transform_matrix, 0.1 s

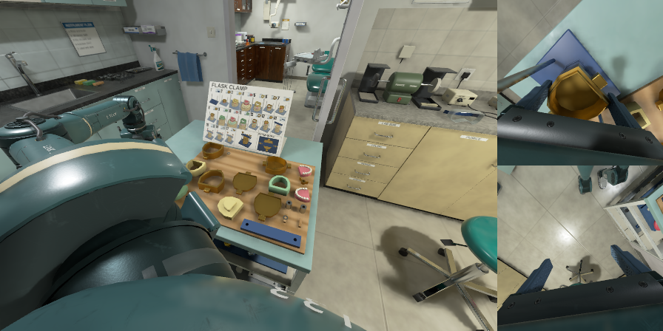R 384 -243 326, 0 0 -100, 0 100 0, 110. L 135 766 80, -1 1 -100, 94 -35 -1, 101. Base. Head 50 40. Camera 83 66 514, 49 59 -65, 77 -64 0
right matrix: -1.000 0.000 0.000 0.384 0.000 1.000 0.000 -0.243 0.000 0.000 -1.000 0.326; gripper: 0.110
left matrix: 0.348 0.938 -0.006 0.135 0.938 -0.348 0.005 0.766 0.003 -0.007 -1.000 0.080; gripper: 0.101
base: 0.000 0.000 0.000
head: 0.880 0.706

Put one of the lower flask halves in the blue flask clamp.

right matrix: -1.000 0.000 0.000 0.384 0.000 1.000 0.000 -0.244 0.000 0.000 -1.000 0.326
left matrix: 0.348 0.937 -0.008 0.135 0.937 -0.348 0.006 0.766 0.003 -0.009 -1.000 0.064; gripper: 0.090
